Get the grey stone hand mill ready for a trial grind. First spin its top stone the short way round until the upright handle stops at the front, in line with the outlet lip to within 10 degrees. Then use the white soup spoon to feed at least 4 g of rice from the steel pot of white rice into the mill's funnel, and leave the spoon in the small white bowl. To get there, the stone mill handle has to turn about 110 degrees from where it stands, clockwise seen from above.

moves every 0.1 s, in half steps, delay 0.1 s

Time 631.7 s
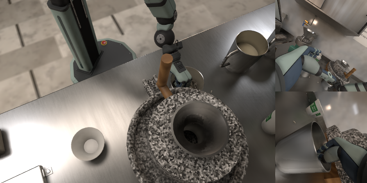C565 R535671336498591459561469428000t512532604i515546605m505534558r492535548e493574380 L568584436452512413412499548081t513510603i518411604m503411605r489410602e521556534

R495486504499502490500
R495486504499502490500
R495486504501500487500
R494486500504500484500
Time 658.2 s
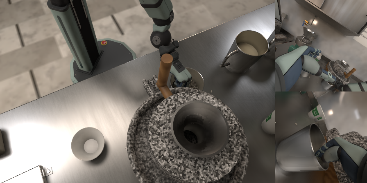C565 R535669336502592460569470434000t515536603i515543604m504534592r492535548e490570375 L568584436452512413412499548081t513510603i518411604m503411605r489410602e521556534

hold
hold
hold
hold
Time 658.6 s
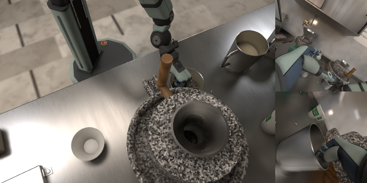C565 R535669336502592460569470434000t515536603i515543604m504534592r492535548e490570375 L568584436452512413412499548081t513510603i518411604m503411605r489410602e521556534

hold
hold
hold
hold
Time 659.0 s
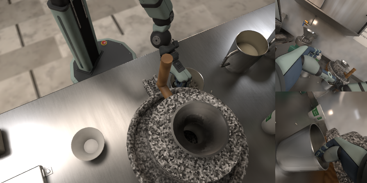C565 R535669336502592460569470434000t515536603i515543604m504534592r492535548e490570375 L568584436452512413412499548081t513510603i518411604m503411605r489410602e521556534

hold
hold
hold
hold
